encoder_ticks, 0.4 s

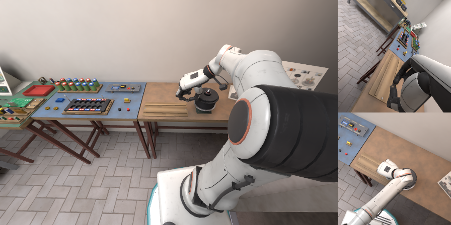R joints 23 -4 110 12 91 -139, 495 -37 958, 14 -3 -99, 24 97 0, 4, tips 25 48 155, 25 82 157, 9 64 89, -15 60 80, -31 59 72. Torso joints 352. Base. Head -9 49. Camera 18 145 1415, 65 -10 -75, -15 -99 0
2309,2005,3302,2189,3082,462,4,25,48,155,25,82,157,9,64,89,-15,60,80,-31,59,72,352,0,0,2048,1949,2603

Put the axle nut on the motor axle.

2364,2044,3196,2128,3196,423,0,26,58,151,27,73,152,9,64,89,-15,61,79,-30,59,72,352,0,0,2048,1950,2603
